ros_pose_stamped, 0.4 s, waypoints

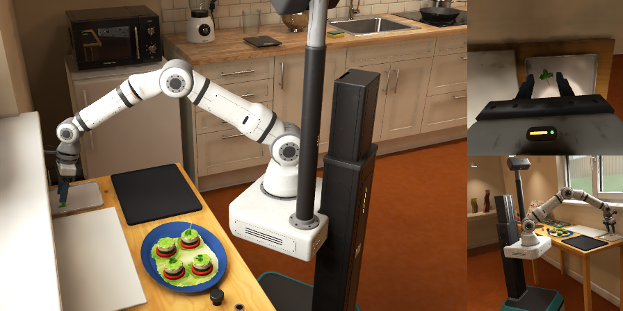R 655 418 49, 15 22 -96, 83 -56 0, 46. Base. Camera -535 1289 870, 47 -76 -45, -85 -52 -1
pose: {position: {x: 0.6546, y: 0.4178, z: 0.0485}, orientation: {x: -0.876, y: -0.463, z: -0.120, w: 0.064}}
gripper: {position: 0.0457}
base: {forward: 0.0000, left: 0.0000, turn_left: 0.000}

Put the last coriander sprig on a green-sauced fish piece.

pose: {position: {x: 0.6547, y: 0.4176, z: 0.0216}, orientation: {x: -0.876, y: -0.463, z: -0.119, w: 0.064}}
base: {forward: -0.0001, left: 0.0001, turn_left: 0.000}
